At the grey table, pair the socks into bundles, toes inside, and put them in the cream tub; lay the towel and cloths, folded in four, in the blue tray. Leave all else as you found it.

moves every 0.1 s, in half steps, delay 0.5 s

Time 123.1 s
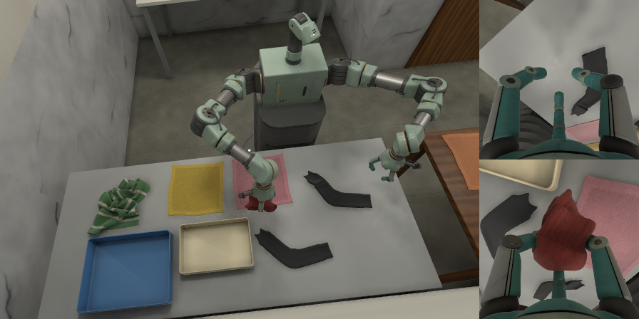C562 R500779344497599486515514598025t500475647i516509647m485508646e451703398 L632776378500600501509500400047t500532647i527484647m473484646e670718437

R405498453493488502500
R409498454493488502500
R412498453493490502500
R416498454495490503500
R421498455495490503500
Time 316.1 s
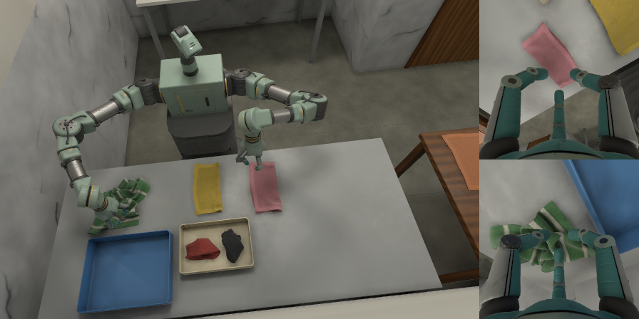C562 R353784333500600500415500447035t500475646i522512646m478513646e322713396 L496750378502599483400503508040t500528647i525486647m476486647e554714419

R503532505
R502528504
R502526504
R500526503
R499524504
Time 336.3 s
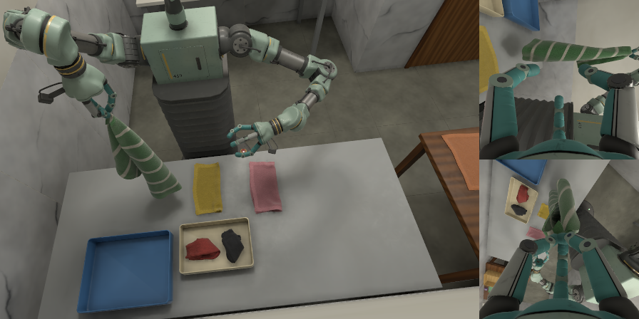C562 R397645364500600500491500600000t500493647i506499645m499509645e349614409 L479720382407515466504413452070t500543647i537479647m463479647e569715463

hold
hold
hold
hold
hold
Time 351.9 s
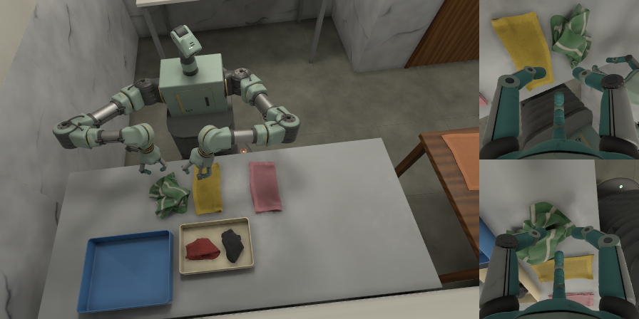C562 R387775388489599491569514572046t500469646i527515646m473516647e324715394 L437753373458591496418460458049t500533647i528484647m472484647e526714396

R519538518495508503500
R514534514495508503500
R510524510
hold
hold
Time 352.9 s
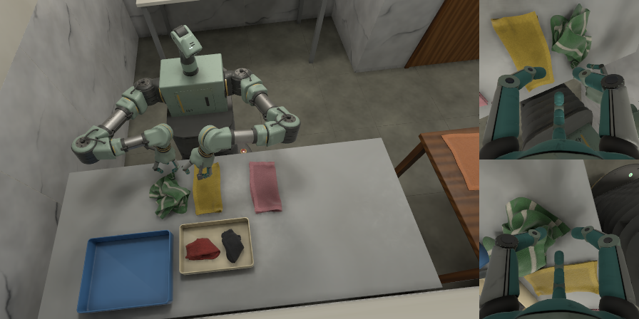C562 R394789394484598487575521563046t500469646i527515646m473516647e337723384 L437753373458591496419460458049t500533647i528484647m472484647e526715396

R468522498512466492500
R470522499513466490500
R473522499513466490500i501500500
R477520500513466490500
R481520498512466492500e457510532
R486520499512466492500
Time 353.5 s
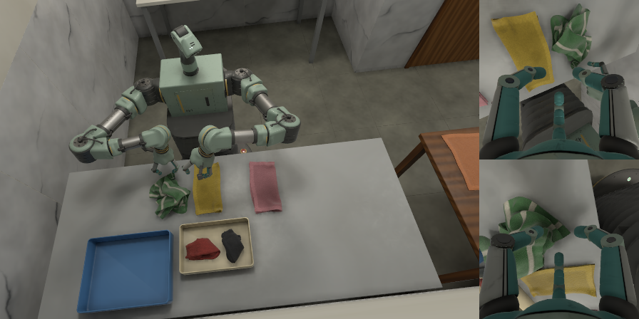C562 R392791394488599489568516571058t500462646i532519646m468518647e330725387 L437753373458591496419460458049t500533647i528484647m472484647e527715396

R490520500512468492500
R496520499508476493500
R499520502
R502520501
R502518501
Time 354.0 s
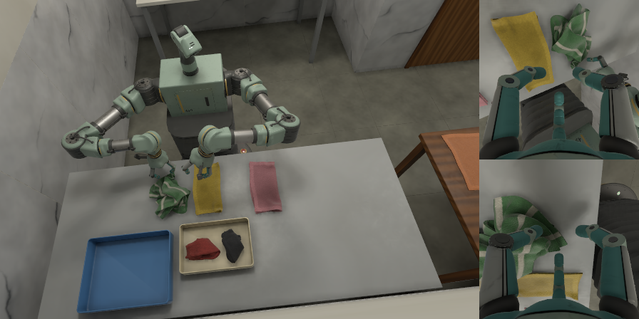C562 R387796393496600496550506586060t500462646i533519646m467519647e319728394 L437753373458591496419460458049t500533647i528484647m472484647e527715396

R503518500
R503516500
R504516498
R504516498
hold
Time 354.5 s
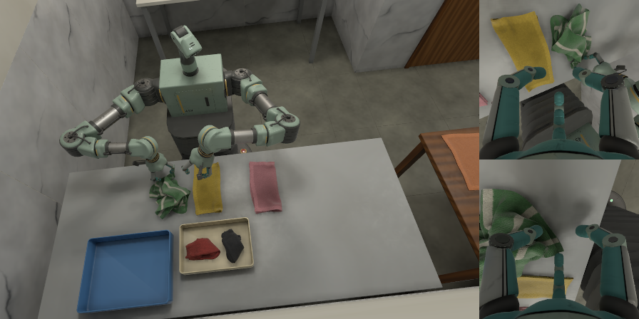C562 R386800393500600500539500592060t500462646i533519646m467519647e317731396 L436753373458591496419460458049t500533647i528484647m472484647e526715396

Rt500499501
hold
Rm498500501
R502508501t500498501
hold
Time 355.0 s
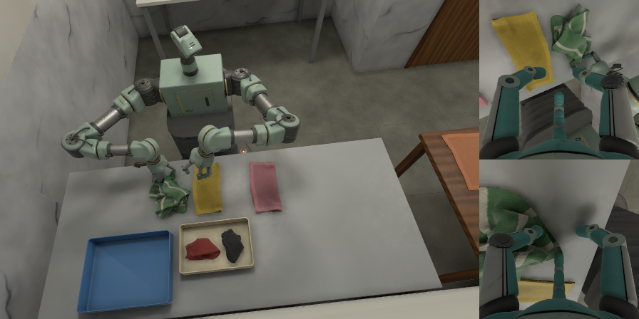C562 R386803393500600499539501592059t500463646i533519646m468519646e318733396 L436753373458591496418460458049t500533647i528484647m472484647e526715396

Rt500503501i497498500m502498501
Rt500504501i496498501m503497501
R501508498i496498500
R501508498t500505500i496498500m504497500
R501508498t500505500i495497500m504497500
R501508498t500505500
R501508498t500505500i496497500m503497500
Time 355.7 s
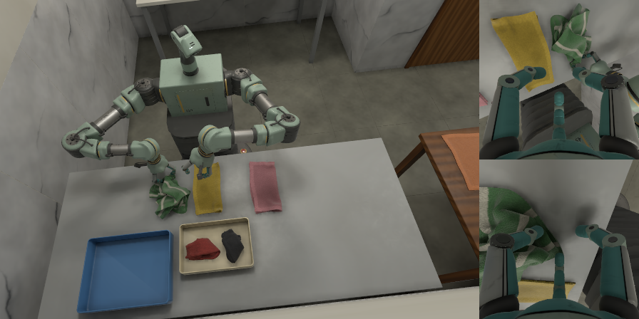C562 R387803392500600499539501592055t500465647i531518647m470518646e318733395 L437753373458591496419460458049t500533647i528484647m472484647e526715396

R501508498t500504500i495497500m503497500
R501508498t500504501i495497500m503497501
R500508500t500504501i495497500m503497501
R500508500t500504501i495497500m503497501
R498508499t500498500i495497500m504497500
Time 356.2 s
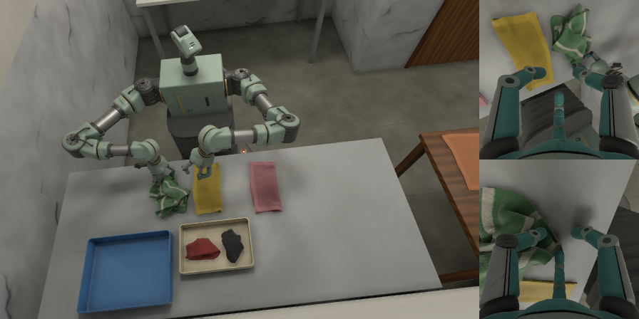C562 R387803391500600499539501592043t500471646i525515647m475516646e318733395 L437753373458591496419460458049t500533647i528484647m472484647e526715396

R500508497i495497500m504496500
Ri495497500m504496500
R500508497i495497500m504497500
R500508497i495497500m504497500
R501506496i495497499m504497500
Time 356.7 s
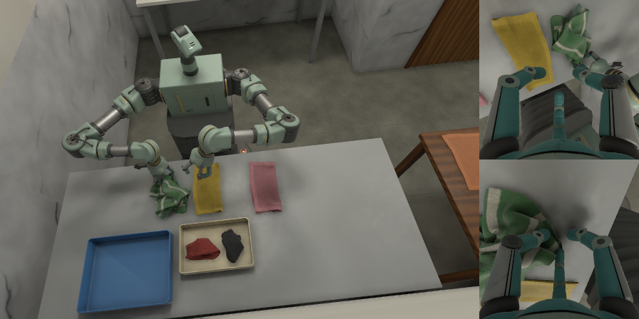C562 R387803390500600499539501592031t500475647i518510647m478514647e318733395 L437753373458591496419460458049t500533647i528484647m472484647e526715396

R501506496i495497499m503497500
R499506494i495497499m503496500
Ri495498500m503496500
R498506496i495498500m499498500
R498506496i494498500
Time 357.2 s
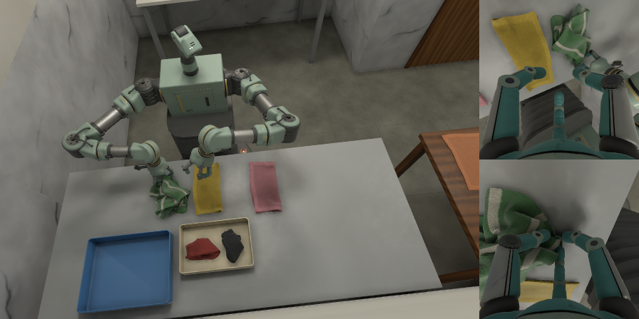C562 R387803390500600499539501592022t500475645i511506647m484511646e318733395 L437753373458591496419460458049t500533647i528484647m472484647e526715396

R499506494i493497499
Ri493497499
Rt500505499i488494493m509493496
Rt500521491i472484475m527482481
Rt500533481i463479455m539476463
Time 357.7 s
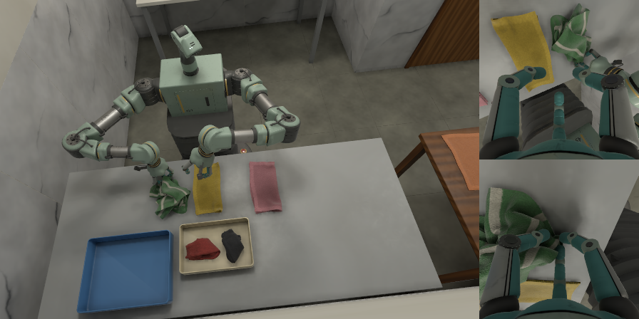C562 R387803389500600500539500592019t500475645i507503648m484511647e318733395 L437753373458591496419460458049t500533647i528484647m472484647e526715396

Rt500534477i465480453m537477460
Rt500532479i468482458m531476464
Rt500517490i493496497m514485484
Rt500510495i509506524m498495508
Rt500510495i512508526m497496511
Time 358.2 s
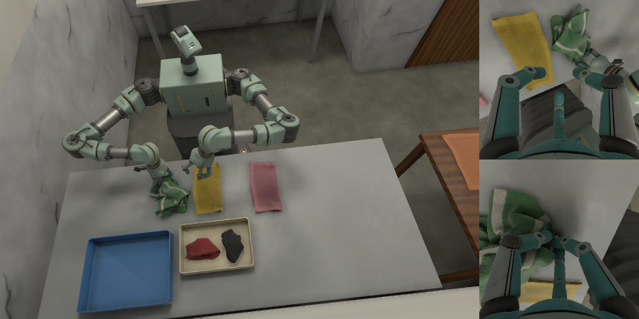C562 R387804388500600499539501592008t500480643i495496641m496508642e318733395 L437753373458591496419460458049t500533647i528484647m472484647e526715396

Rt500513494i506505512m503492502
Rt500515493i501503502m507488494
Rt500515491i500503499m509486488
Rt500515489i500503501m510485485
Ri501505504m508486485
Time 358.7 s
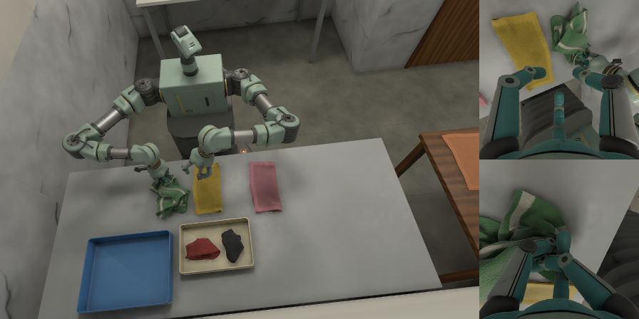C562 R387804388500600500539500592030t500505633i468479616m524493622e318733395 L437753373458591496419460458049t500533647i528484647m472484647e526715396

Rt500511491i502506508
hold
Ri504505508m507488486
Rt500500499i516511518m497495498
Rt500477509i542526530m470510516
Rt500460512i557534533m448523521
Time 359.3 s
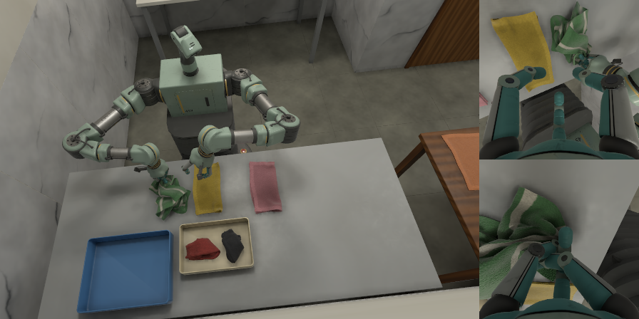C562 R387804388500600500539500592038t500513634i468477614m528494625e318733395 L437753373458591496419460458049t500533647i528484647m472484647e526715396

Rt500459510i553532530m449520519
Rt500465504i551533518m464513509
Rt500468503i518513507m494499501
Rt500462503i481492494m519487493
Rt500482504i462479484m531480485
Rt500497502i463479480m529483483
Rt500487499i514508505m482510506
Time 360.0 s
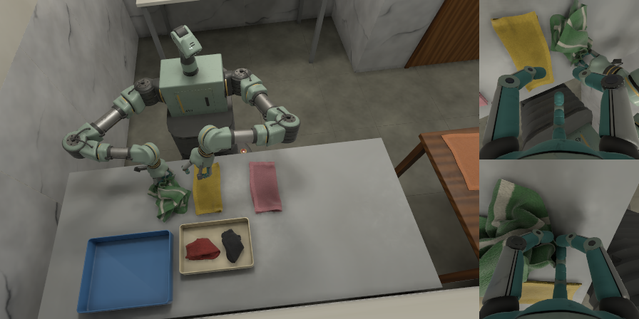C562 R387804388500600500539500592034t500472645i520509645m479514646e318733395 L437753373458591496419460458049t500533647i528484647m472484647e526715396

Rt500497498i524518507m477518508
Rt500506498i523518506m478518507
Rt500513499
Rt500513499
Rt500512500
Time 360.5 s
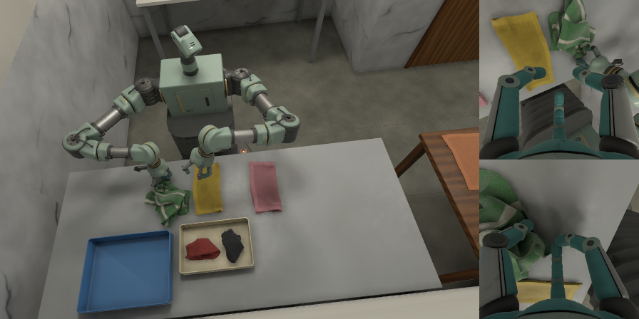C562 R387803388499600499539501592028t500446649i505498641m493499640e319733395 L437753373458591496419460458049t500533647i528484647m472484647e526715396

Rt500512500
Rt500512500
Rt500503500i496498499m504498499
Rt500510498i484491495m516491495
Rt500518494i474485488m526485488
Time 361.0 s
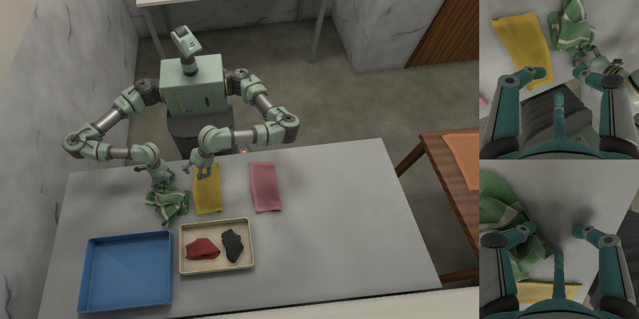C562 R387804388500600499539501592059t500453646i528516647m472516647e319733395 L437753373458591496418460458049t500533647i528484647m472484647e526715396

Rt500522493i473485486m527485486
Rt500499502i513508504m487508504
R500498503t500490506i522513509m478513509
R500496503t500485506
R500494503t500488504
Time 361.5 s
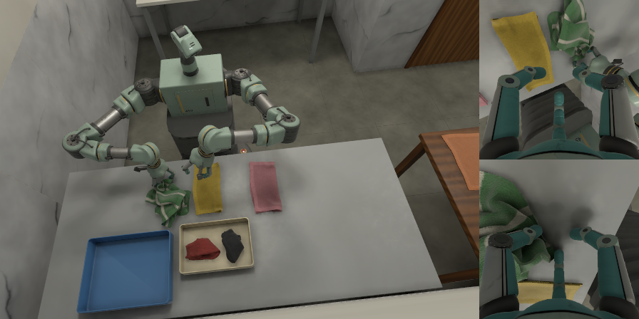C562 R387804388500600499539501592029t500468645i515509642m484509643e319733395 L437753373458591496418460458049t500533647i528484647m472484647e526715396

Rt500490503
R502494501t500492502
R502494501
R502492501
R500492503t500499500
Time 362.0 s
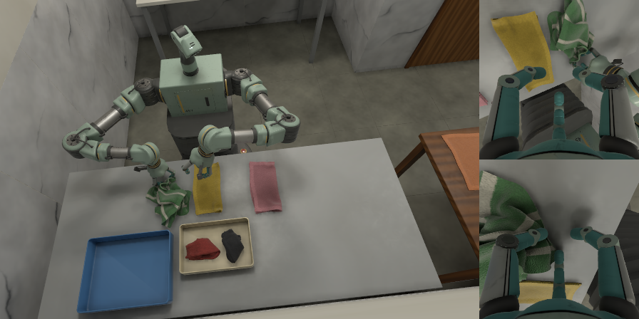C562 R387803388500600500539501592047t500468646i527516646m473516646e318733395 L437753373458591496419460458049t500533647i528484647m472484647e526715396

R500490503
R502488504t500502499
R502486504t500503499
R502486504t500504499
R502484504
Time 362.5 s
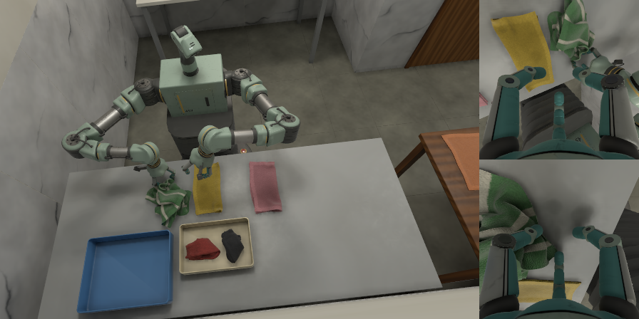C562 R387802388500600500539500592053t500462648i528516646m472516647e318732395 L437753373458591496419460458049t500533647i528484647m472484647e526715396

R502484504t500503499
R503482505
R503480505t500501500
R503478505
R503476505
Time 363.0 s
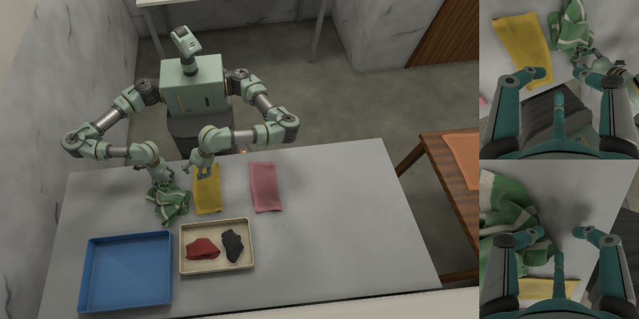C562 R387800389500600500539500592051t500465647i528516646m472516647e318731395 L437753373458591496418460458049t500533647i528484647m472484647e526715396

R503476505
R504474508
R504472508
R504470508
R505470507
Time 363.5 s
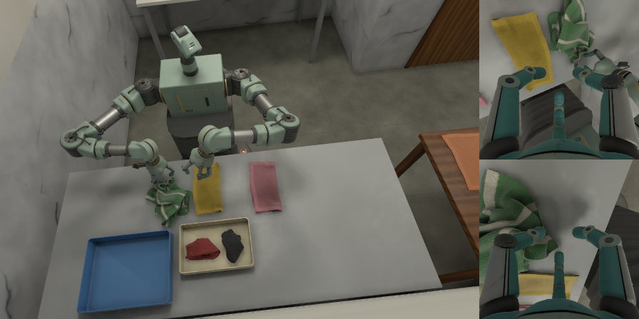C562 R387797389500600500539500592050t500467647i528516646m472516647e318729395 L437753373458591496418460458049t500533647i528484647m472484647e526715396

R505470507
R504468508
R504468508
R502476507
hold
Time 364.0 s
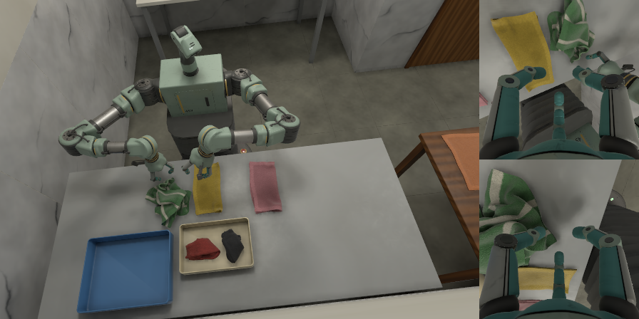C562 R388792390500600500539500592050t500467647i528516646m472516647e319726395 L437753373458591496418460458049t500533647i528484647m472484647e526715396

hold
hold
R502496501
hold
hold
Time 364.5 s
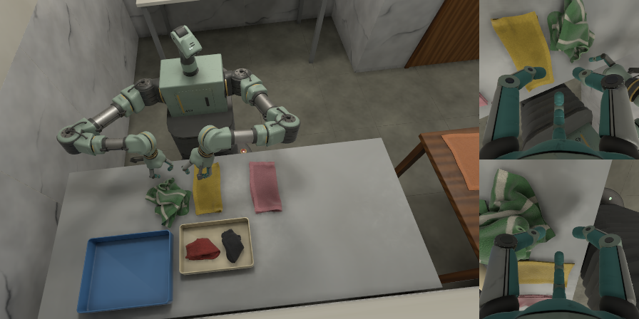C562 R388787391500600500539500592050t500467647i528516646m472516647e319723395 L437753373458591496419460458049t500533647i528484647m472484647e526715396

hold
hold
R504496501
hold
hold
R502498501
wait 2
R506498502499488504500t500505500i496498500m504497500e512486492 L525492507498500509500t500505500i505497500m495498500
R513498500498478506500 L550486511497500520500
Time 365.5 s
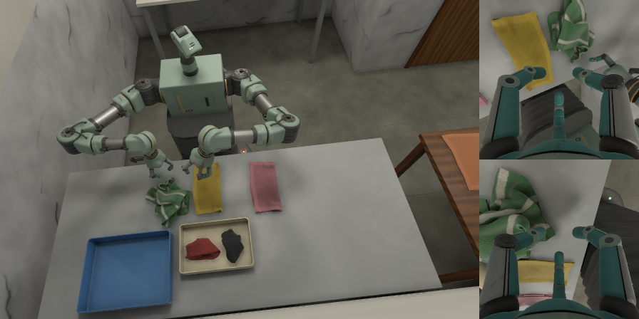C562 R389787391500600500539500592050t500467647i528516646m472516647e319723395 L437753373458591496419460458049t500533647i528484647m472484647e526715396

R518496499497468510500t500505500i496498500m504497500 L572482516496498528500m496498500
R522496497497464513500t500505500i496497500m505498500 L580482518496498530500
R521496496497464513500t500505500i496497500m505498500 L579484519497496533500
R518498496497464513500i496497500m504498500 L575486518497498533500
R517498495496464512500t500506498i494496498m507496498 L570488517497498533500
R517498495497462513500t500501500i498499500m501499500 L566492516498498532500
R517498495498464516500 L564496515498494534500
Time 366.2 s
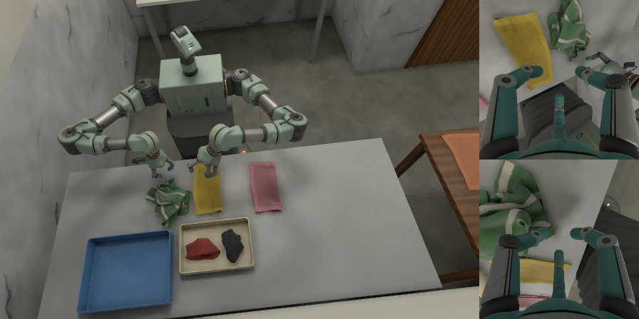C562 R391787390496600499526503597039t500473647i524514646m476513647e324720392 L445751374448585494424450458059t500538647i533481647m467482647e538720402

R515500494498466519500 L562498516499490537500
R515502494498468522500 L560500514500488538500
R515502494498470522500 L559500516502486540500
R515504494500470523500 L557502515502488540500
R513504493500470523500 L553502514501488541500
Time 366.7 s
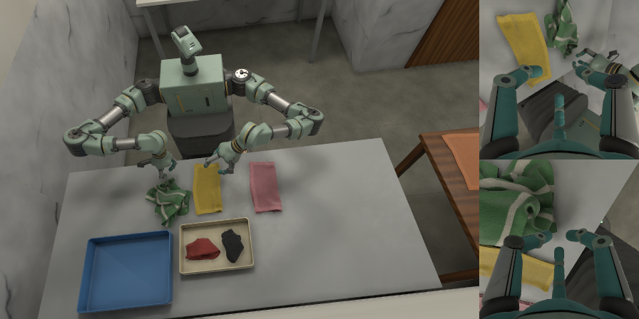C562 R394787389487599495501505600028t500478646i519511646m481511646e333716387 L458748377430571492438434458060t500538647i533481647m467481647e555732416

R513506493499470524500 L550502514501488541500
R512506492497468523500 L547502514501486541500
R512508492497468523500 L544500515502486540500
R511508493498470522500 L541500512502488540500
R507506495500480516500 L527500508500490528500
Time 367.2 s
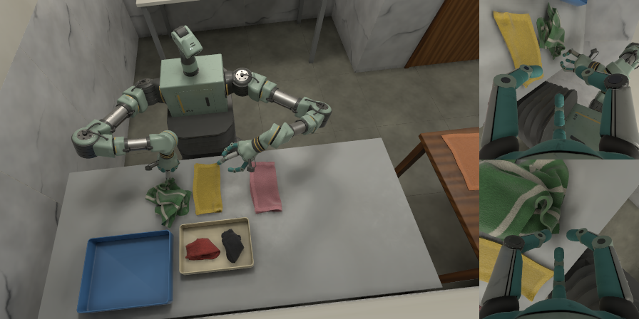C562 R397788387474596490479504598029t500477647i520511646m480511647e346711383 L470748380415550485461421453060t500538647i533481647m467481647e567743434

R502502497500488510500 L515500504
hold
hold
hold
hold
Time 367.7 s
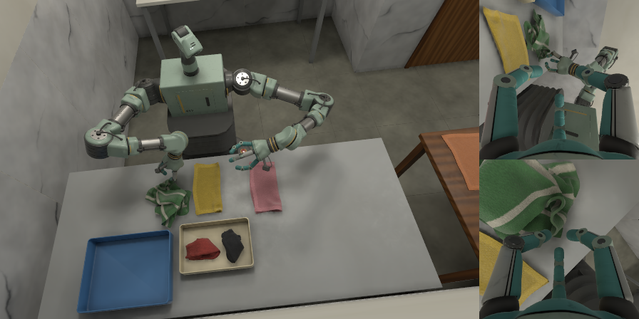C562 R399789385463591483459501591029t500477647i520511646m480511647e359707380 L478748382406526478487414450060t500538647i533481647m467481647e572749450

hold
hold
R498500503
L496496502
R495500503
hold
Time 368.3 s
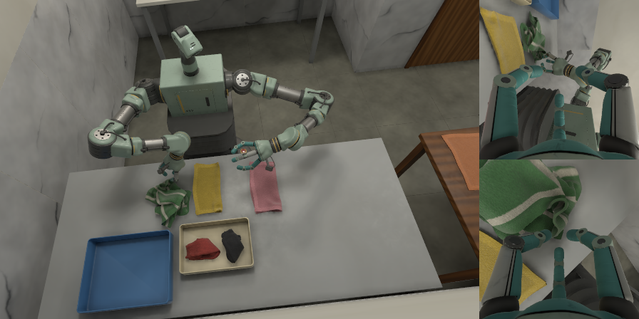C562 R399789385461590482457500590029t500477647i520511646m480511647e360707380 L479748382406524477491414450060t500538647i533481647m467481647e573750452

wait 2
R499498502
hold
R497502500
R493510499
R491516498
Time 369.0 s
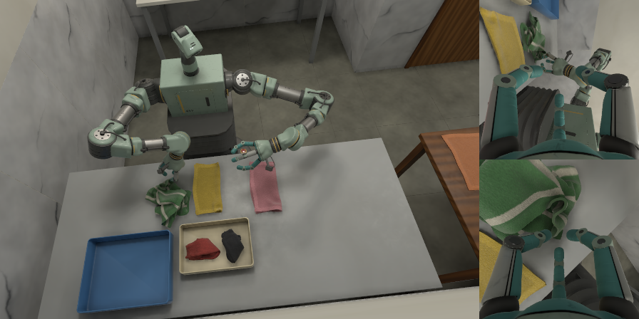C562 R399790385461590482457500590029t500477647i520511646m480511647e360707380 L479748382406524477490414450060t500538647i533481647m467481647e573750452

R488520499
R487522497
R487522497
R487524497
R488524496
R488524496
R488522496
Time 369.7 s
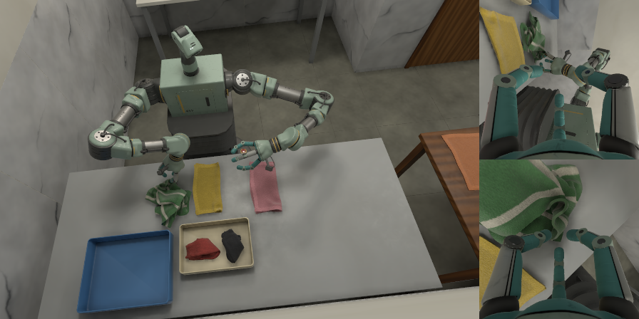C562 R398793384461590482457500590029t500477647i520511646m480511647e359709379 L479748382406524477490414450060t500538647i533481647m467481647e573750452

R487522497
R487522497
R488518499
R493512499
hold
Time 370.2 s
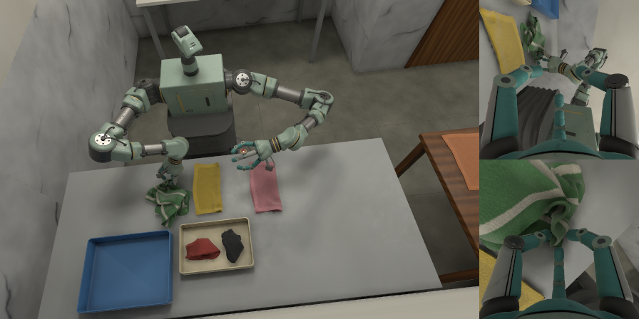C562 R396798383461590482457500590029t500477647i520511646m480511647e358713379 L479748382406524477490414450060t500538647i533481647m467481647e573750452

hold
Rt500505500i496498500m504498500
hold
Rt500505500i496498500m504498500
Rt500505500i496498500m504497500
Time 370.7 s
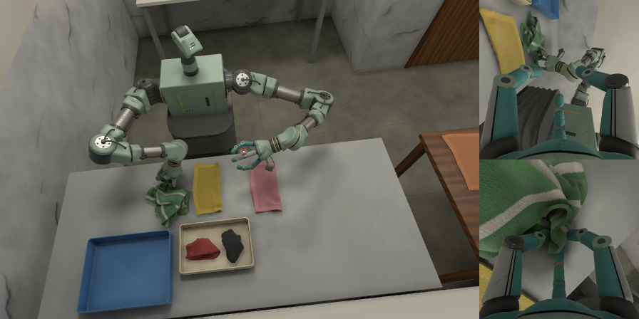C562 R394801383461590482457500590029t500477647i520511646m480511647e357715378 L479748382406524477490414450060t500538647i533481647m467481647e573750452

Rt500505500i496498500m504497500
Rt500505500i496498500m504497500
Rt500505500i496497500m505498500
Rt500505500i496497500m505498500
Rt500505500i495497500m505498500
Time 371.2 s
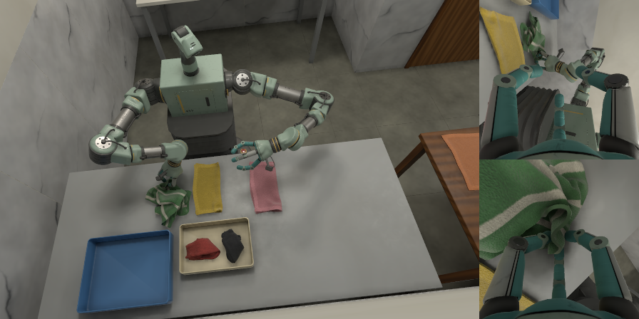C562 R394801383461590482457500590019t500483647i515509647m484509647e357715378 L479748382406524477490414450060t500538647i533481647m467481647e573750452

Rt500506500i495497500m505497500
Rt500507499i494496499m506496499
Ri493496498m507496498
Rt500509496i491494495m510494495
Rt500518490i480488487m520488487
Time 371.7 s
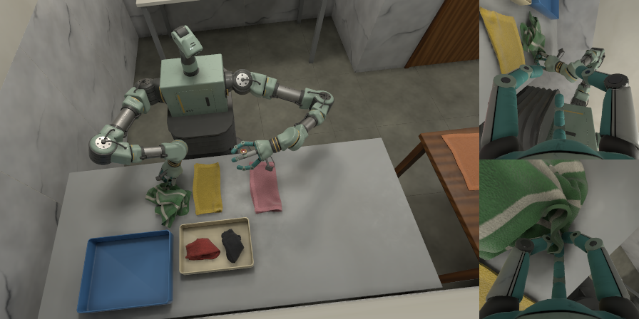C562 R394801383461590482457500590008t500490647i511506647m489506648e357715378 L479748382406524477490414450060t500538647i533481647m467481647e573750452

Rt500525485i472483479m529483478
Rt500527483i470482476m531482475
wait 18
R497490500502498497500
R497480500505496494500
R496472499506494492500
R496468499507492491500
R497466498507492491500
R495462496506492489500
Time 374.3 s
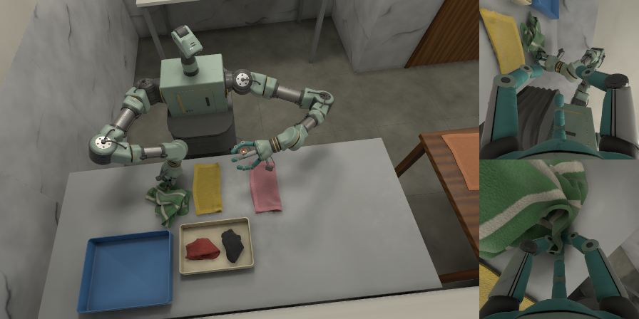C562 R394801383461590482457500590004t500491648i508506648m490506648e356715378 L479748382406524477490414450060t500538647i533481647m467481647e573750452

R495460496507492491500
R495458496507492491500
R494456495509484492500
R494454495508474493500
R493450492508466493500
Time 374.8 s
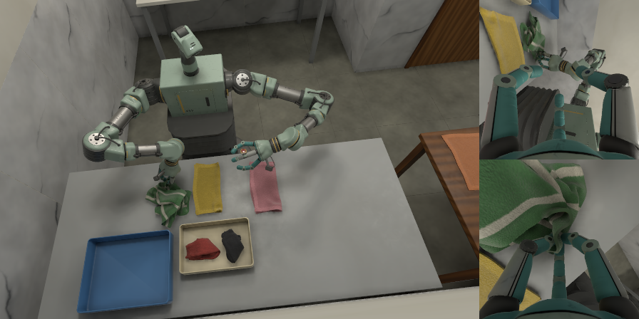C562 R394796382467593485453498588004t500491648i508506648m490506648e350712381 L479748382406524477490414450060t500538647i533481647m467481647e573750452

R492448494508462493500 L498498503
R491444493508460493500
R490442490508460493500
R489438489509460492500
R489436489511460493500i472482477
